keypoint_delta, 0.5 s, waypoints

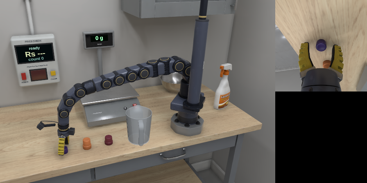R -316 691 923, -9 100 -3, 1 3 100, 59. Camera 721, 0 42 91, 100 -1 0

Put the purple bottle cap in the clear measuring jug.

R500505500500501540499499460
